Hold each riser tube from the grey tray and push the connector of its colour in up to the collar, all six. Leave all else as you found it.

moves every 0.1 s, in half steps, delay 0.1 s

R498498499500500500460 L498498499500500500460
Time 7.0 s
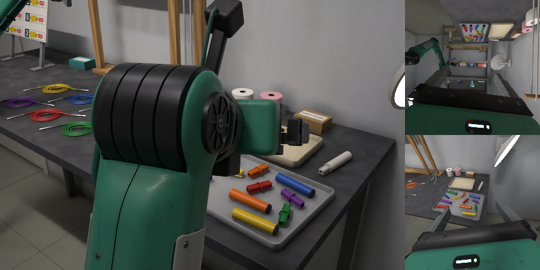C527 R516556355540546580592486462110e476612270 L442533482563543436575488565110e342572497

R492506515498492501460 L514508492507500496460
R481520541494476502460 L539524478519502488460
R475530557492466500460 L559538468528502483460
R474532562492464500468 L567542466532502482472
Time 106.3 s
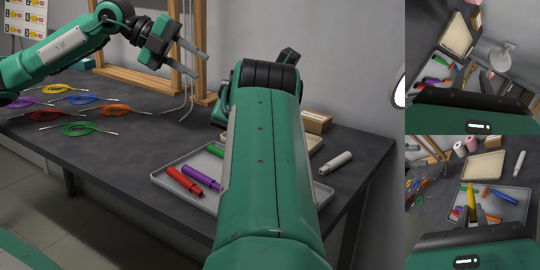C527 R520583398503568573592527471018e502557269 L502567455585547477549413506034e372582481

R525540443494532481500
R525542443494532479500
R523546445492532479500
R521552452492532481500
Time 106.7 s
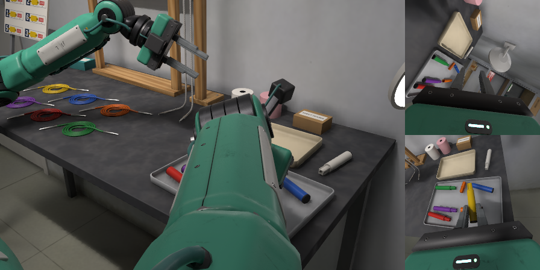C527 R525592385530569566585511449018e495539259 L502567456585547477549413506034e372582481

R515558466493530483500
R507560481496524487500
R502548493498514492500
R499534498
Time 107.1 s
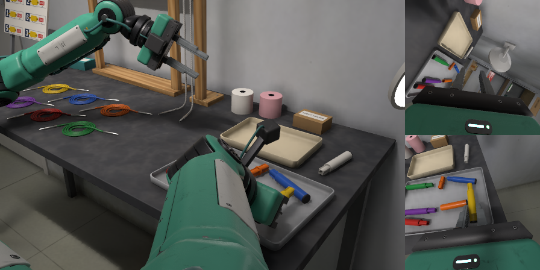C527 R528605379549567555574501433018e495540260 L502567456585547477549413506034e372582481

R498520499 L496498499
R498510499500500500510
R498502501500500500508
R498500501
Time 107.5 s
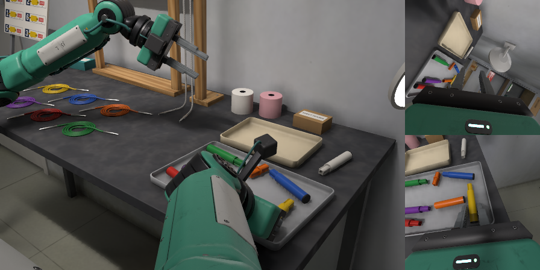C527 R528609379550567555574500432028e496543261 L502567456585547477549413506034e372582481

hold
hold
hold
R498480499
R498460501
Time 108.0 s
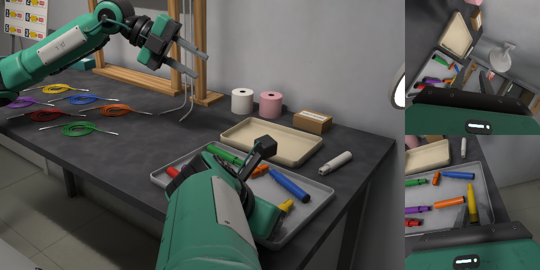C527 R528609379550567554574500432026e496544261 L502567456585547477549413506034e372582481

R496440514501504498500
R495434533501508498497
R497454559501508498500
R497480582503510497500
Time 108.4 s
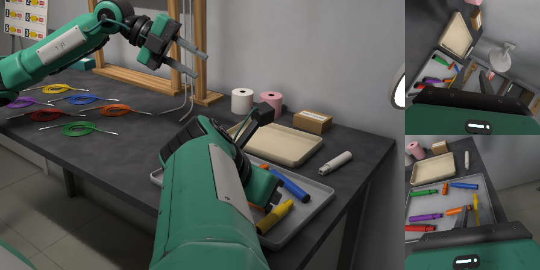C527 R528597384553566553571500430023e497546262 L502567456585547477549413506034e372582481

R496496593503512497500
R495500595503512497500
R492502594503510497500
R493506590503510497500e517580620
